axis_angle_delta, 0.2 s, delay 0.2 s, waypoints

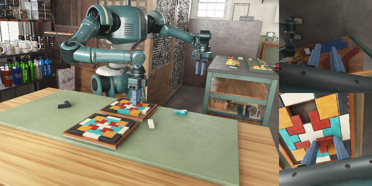R 428 -232 50, 1 1 -100, -47 88 0, 39. L 433 239 144, 0 1 -100, 100 0 0, 24. Base. Camera 1211 -902 403, -72 63 -29, 65 76 5

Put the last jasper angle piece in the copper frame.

right position: 0.0 0.0 -0.5; rotation: 0.00 -1.00 -0.09 0.1; gripper: 4.9
left position: 0.0 0.0 0.0; rotation: 0.78 -0.34 -0.53 0.5
base: 0.0 0.0 0.0
